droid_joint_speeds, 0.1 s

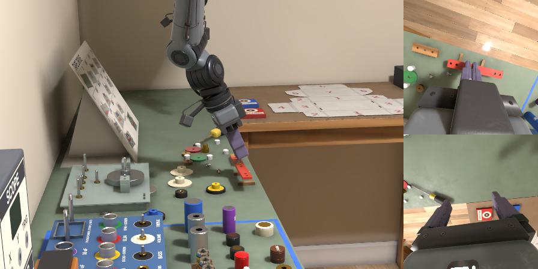R joints 19 60 -86 123 -40 -56 -60, 138 -223 180, 1 3 -100, 6 -100 -3, 94. L joints 42 52 -124 93 -34 -15 -47, 70 335 69, -39 -5 -92, -12 99 0, 5. Torso joints 716. Base. Camera 267 1793 526, -7 -96 -27, -100 8 -2

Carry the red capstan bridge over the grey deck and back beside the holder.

[0.00, 0.00, 0.00, 0.00, 0.00, 0.00, 0.00, 0.00, -0.04, -0.06, 0.01, -0.10, 0.02, 0.05, -0.01, 1.00, 0.000, 0.000, 0.000, 0.00]
